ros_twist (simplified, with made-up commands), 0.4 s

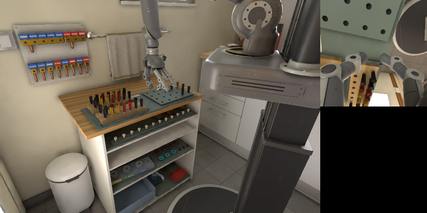R 483 -215 117, -4 3 -100, -95 32 5, 25, tips 0 -25 176, 30 124 157, 0 23 179, -30 125 157. Base. Camera 63 660 485, 36 -82 -45, -91 -40 1

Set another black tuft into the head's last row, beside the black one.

twist: {linear: {x: -0.135, y: -0.193, z: -0.002}, angular: {x: -0.01, y: 0.01, z: 0.13}}
gripper: {position: 0.025}
thumb: {thumb_x: 0.000, thumb_y: 0.000, thumb_z: 0.000}
index: {index_x: 0.000, index_y: 0.000, index_z: 0.000}
middle: {middle_x: 0.000, middle_y: 0.000, middle_z: 0.000}
ring: {ring_x: 0.000, ring_y: 0.000, ring_z: 0.000}
cmd_vel: {linear: {x: 0.000, y: 0.000}, angular: {z: 0.000}}
